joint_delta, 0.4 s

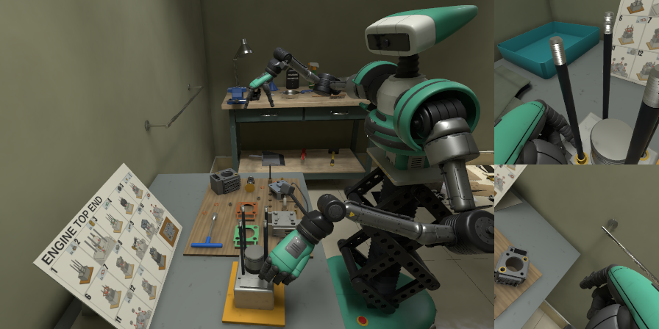R joints 73 62 -42 112 69 -88 31, 510 -251 324, 1 1 -100, 99 16 1, 72, tips 15 -12 123, 15 105 124, 6 43 75, -10 40 66, -22 39 60. L joints -4 45 16 111 27 -67 72, 497 455 103, 39 -28 -88, -56 -83 1, 12, tips 15 -28 124, 15 -65 125, 7 -44 74, -9 -40 66, -21 -39 59. Torso joints 277. Base. Camera 506 967 646, 5 -89 -44, -100 -3 -4

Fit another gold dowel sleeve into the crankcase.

R500500500500500500500499t500500500i500500500m500500500r500501500l500501500 L539412528499463464419501t500500500i500500500m500500500r500500500l499499499
